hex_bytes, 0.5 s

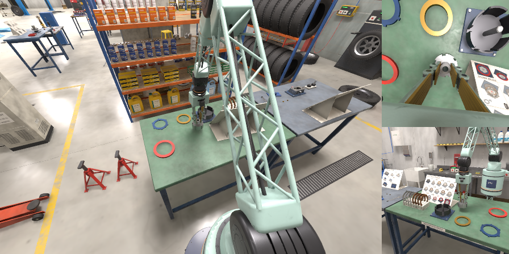R 54 740 820, 0 100 -1, 93 0 37, 32. Base. Camera 1712, 0 71 71, 100 0 0

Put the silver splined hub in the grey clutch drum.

AE6B504F5801805619DE9800800800
